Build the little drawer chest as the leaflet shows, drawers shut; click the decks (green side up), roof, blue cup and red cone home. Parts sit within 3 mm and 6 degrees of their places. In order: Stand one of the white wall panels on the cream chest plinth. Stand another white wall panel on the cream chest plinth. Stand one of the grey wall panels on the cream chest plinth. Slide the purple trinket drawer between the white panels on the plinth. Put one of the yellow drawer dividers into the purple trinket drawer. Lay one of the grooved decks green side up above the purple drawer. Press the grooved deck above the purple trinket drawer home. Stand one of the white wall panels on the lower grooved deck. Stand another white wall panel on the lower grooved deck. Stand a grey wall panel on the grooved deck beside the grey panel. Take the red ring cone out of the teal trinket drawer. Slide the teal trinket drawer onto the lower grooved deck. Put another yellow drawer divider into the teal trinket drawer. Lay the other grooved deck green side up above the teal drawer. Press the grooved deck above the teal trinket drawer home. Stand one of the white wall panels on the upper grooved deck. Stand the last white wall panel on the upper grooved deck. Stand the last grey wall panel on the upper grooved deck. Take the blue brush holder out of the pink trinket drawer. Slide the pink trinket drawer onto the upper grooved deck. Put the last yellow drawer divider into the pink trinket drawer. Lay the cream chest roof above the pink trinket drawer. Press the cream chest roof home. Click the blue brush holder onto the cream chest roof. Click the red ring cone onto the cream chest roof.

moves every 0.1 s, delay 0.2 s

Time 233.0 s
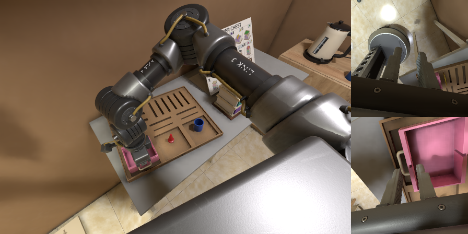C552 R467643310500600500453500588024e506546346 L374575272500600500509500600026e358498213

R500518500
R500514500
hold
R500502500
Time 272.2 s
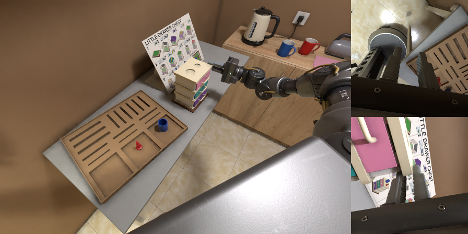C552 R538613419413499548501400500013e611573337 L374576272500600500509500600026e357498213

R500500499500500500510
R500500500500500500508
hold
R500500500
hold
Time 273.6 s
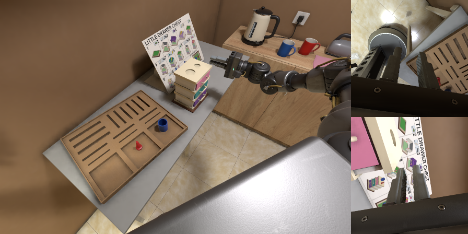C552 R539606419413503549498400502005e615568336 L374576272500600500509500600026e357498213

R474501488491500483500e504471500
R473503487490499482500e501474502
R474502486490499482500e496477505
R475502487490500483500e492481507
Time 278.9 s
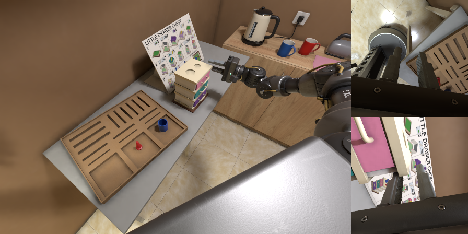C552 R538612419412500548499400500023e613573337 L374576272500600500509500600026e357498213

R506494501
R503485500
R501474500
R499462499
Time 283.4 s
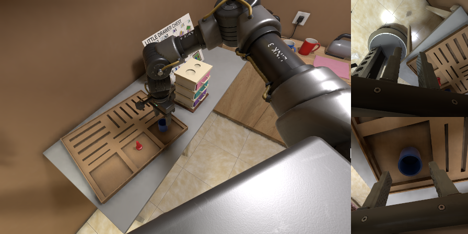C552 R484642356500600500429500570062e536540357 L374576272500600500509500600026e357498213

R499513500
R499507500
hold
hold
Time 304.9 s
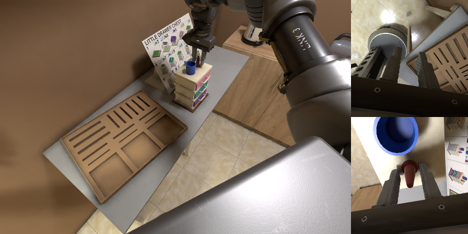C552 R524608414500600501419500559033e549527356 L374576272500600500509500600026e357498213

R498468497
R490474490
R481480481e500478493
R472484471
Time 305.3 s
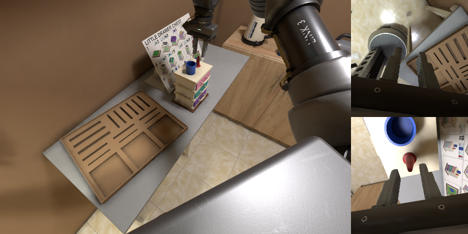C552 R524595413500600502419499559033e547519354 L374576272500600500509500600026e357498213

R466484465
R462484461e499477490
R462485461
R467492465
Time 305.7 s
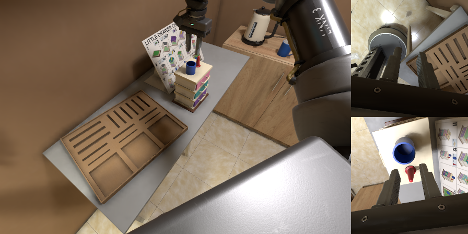C552 R514589404501600502419499559033e549513351 L374576272500600500509500600026e357498213

R472499472499500500500e491490494
R483507483
R493511493
R499510498
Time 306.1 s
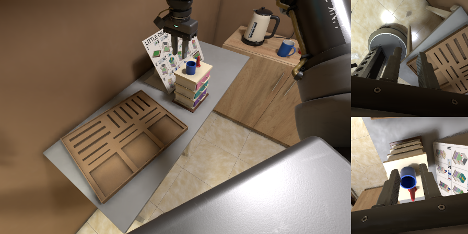C552 R500586390501600502419500559033e546506348 L374576272500600500509500600026e357498213

hold
hold
hold
hold
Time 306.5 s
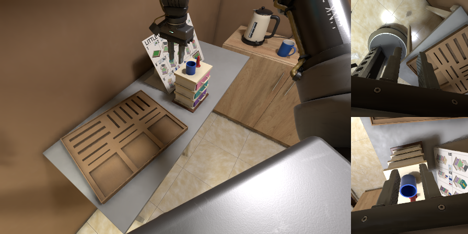C552 R499589388501600501419500559033e546507348 L374576272500600500509500600026e357498213

hold
hold
hold
hold
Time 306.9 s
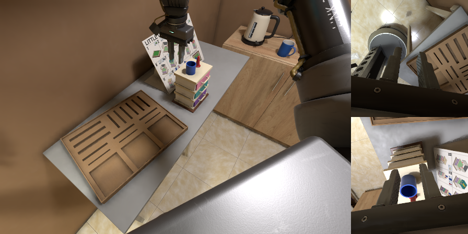C552 R499589388501600501419500559033e546507349 L374576272500600500509500600026e357498213

hold
hold
hold
hold
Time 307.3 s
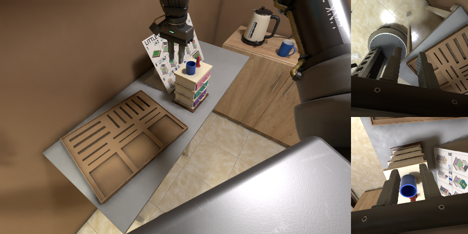C552 R499589388501600501419500559033e546507348 L374576272500600500509500600026e357498213

hold
hold
hold
hold
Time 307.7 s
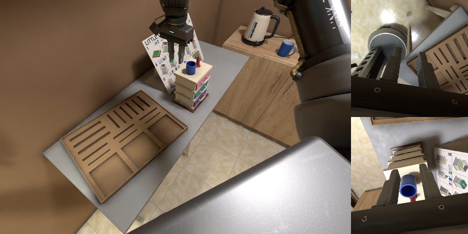C552 R499589388501600501419500559033e546507348 L374576272500600500509500600026e357498213

done
